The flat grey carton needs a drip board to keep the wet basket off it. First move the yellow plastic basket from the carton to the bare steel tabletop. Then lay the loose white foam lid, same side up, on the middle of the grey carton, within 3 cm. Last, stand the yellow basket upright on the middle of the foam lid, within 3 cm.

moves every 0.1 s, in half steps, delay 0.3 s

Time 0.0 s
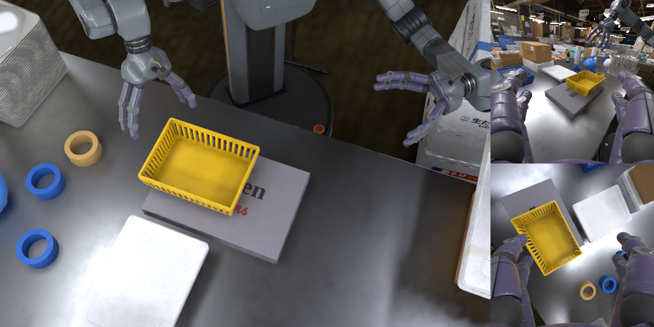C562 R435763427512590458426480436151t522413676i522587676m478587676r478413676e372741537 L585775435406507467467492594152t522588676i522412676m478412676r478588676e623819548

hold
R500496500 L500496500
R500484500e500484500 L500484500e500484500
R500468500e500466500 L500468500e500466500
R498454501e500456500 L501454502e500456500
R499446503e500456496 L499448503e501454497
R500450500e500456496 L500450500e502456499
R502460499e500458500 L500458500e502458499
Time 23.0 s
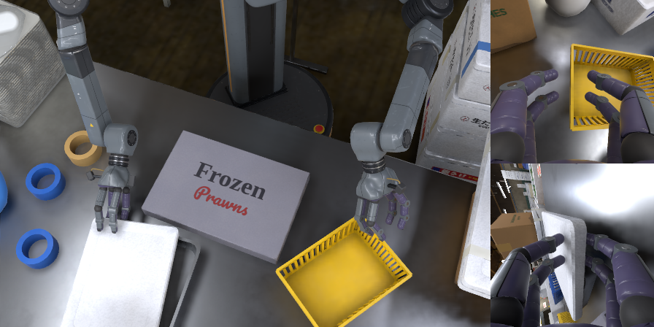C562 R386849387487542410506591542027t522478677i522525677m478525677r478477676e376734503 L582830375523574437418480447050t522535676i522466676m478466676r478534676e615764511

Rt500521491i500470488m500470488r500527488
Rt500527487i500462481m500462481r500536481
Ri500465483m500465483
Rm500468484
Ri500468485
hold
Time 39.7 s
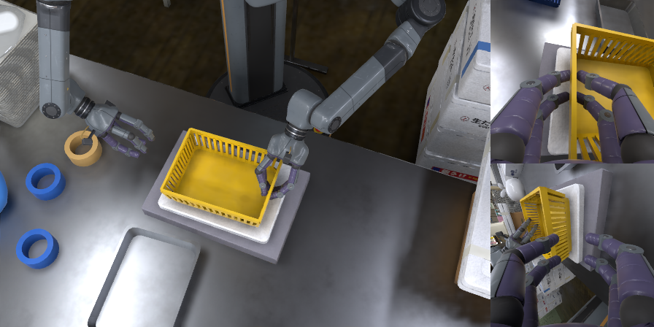C562 R410823440573562471443579522044t522469676i522532676m478532675r478469676e393687496 L505831405463573443408481534003t522515675i522493675m478487674r478509675e611767509

Lt500494497i500509496m500509496r500490496
Lt500501500i500499500m500499500r500501500
Lt500502500i500498500m500498500r500502500
Lt500503500i500497500m500497500r500503500
L500500500t500503500i500497500m500497500r500503500
Lt500512501i500482500m500487501r500516500
Lt500520501i500475500m500480501r500523500
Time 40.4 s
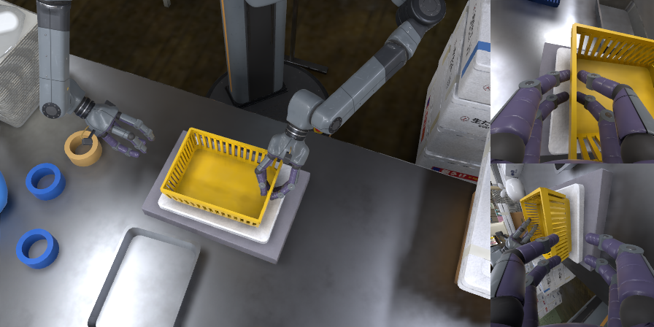C562 R410823440573562471443579522044t522469676i522532676m478532675r478469676e393687496 L505831405463573443408481534008t522517675i522491676m478485675r478512676e611767509

Lt500520500i500474500m500479500r500524500
Lt500510500i500484500m500486500
hold
hold
hold
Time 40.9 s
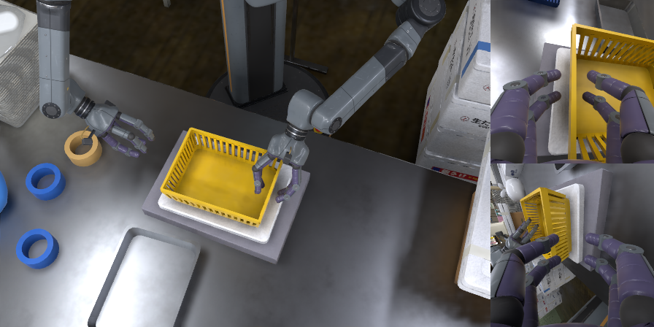C562 R410823440573562471443579522044t522469676i522532676m478532675r478469676e393687496 L505831405463573443408481534051t522537676i522467676m478466676r478533676e611767509

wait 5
L501496502
L505480504
L512458510
L518438513
L523426517
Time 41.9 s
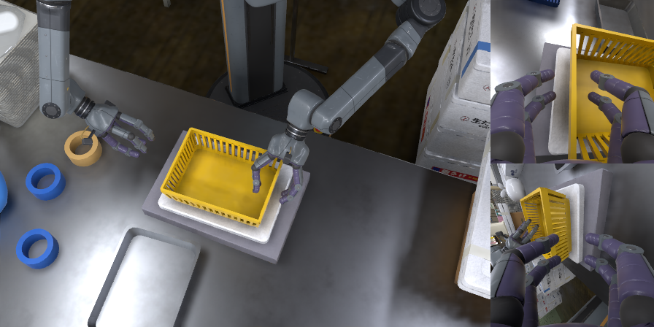C562 R410823440574562471443579522044t522469676i522532676m478532675r478469676e393687496 L505830405463573443408481534061t522540676i522460676m478460676r478541676e611767509

L525420525
L525420534
L524422546
L524430550
L518446543
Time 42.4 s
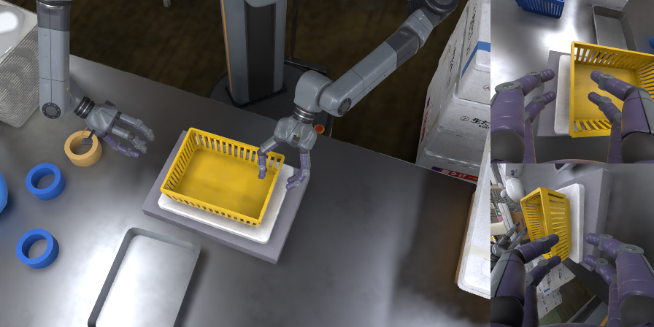C562 R410823440574561472443579522044t522469676i522532676m478532675r478469676e393687496 L510813409463573442408481534061t522540676i522460676m478460676r478541676e619760512

L511464530
L506482515
hold
L500500500
hold
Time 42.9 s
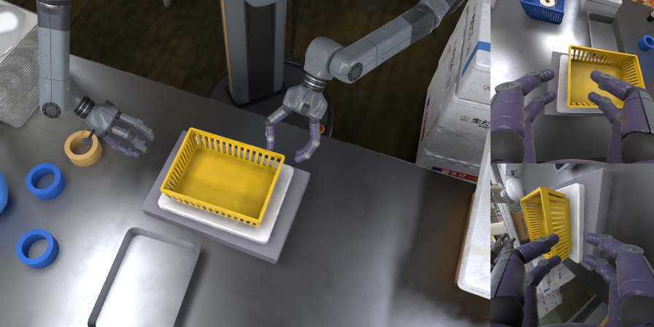C562 R410823440574561471443579522044t522469676i522532676m478532675r478469676e393687496 L515796421463573442408481534061t522540676i522460676m478460676r478541676e628753518

hold
hold
hold
hold
hold
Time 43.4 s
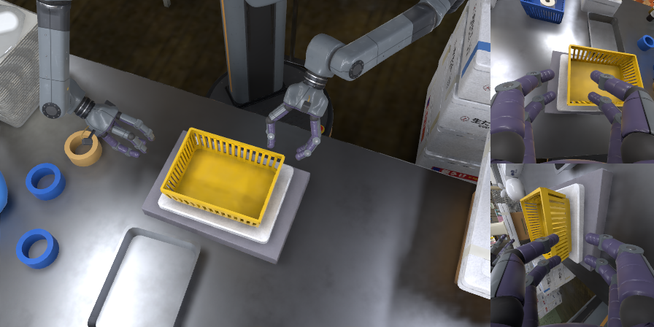C562 R410823440574562471443579522044t522469676i522532676m478532675r478469676e393687496 L515796421463573443408481534061t522540676i522460676m478460676r478541676e628753518

hold
hold
hold
hold
hold
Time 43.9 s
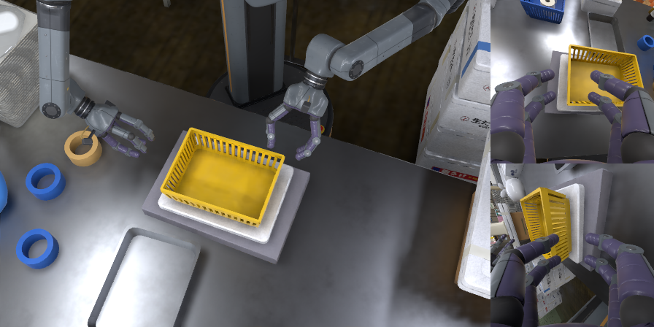C562 R410823440573562471443579522044t522469676i522532676m478532675r478469676e393687496 L515796421463573443408481534061t522540676i522460676m478460676r478541676e628753518

done
